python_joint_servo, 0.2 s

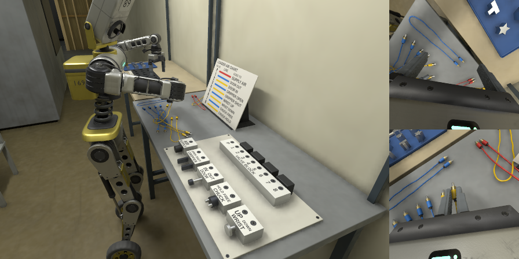R joints 76 -5 -109 90 34 -28 -128, 342 261 941, 17 79 -59, 98 -21 0, 11. L joints 107 106 -94 125 93 -103 -21, 260 440 1067, 0 0 -100, 64 77 0, 110. Torso joints 475. Base. Camera 282 -1122 1491, 12 86 -49, 99 -14 0
right.servo_j([1.328, -0.090, -1.897, 1.579, 0.585, -0.485, -2.236])
right.gripper.move(0.011)
left.servo_j([1.865, 1.854, -1.632, 2.181, 1.631, -1.799, -0.359])
left.gripper.move(0.110)
torso.move(0.475)
base.move(0.000, 0.000, 0.000)

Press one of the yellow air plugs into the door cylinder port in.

right.servo_j([1.354, -0.086, -1.892, 1.599, 0.607, -0.490, -2.234])
right.gripper.move(0.000)
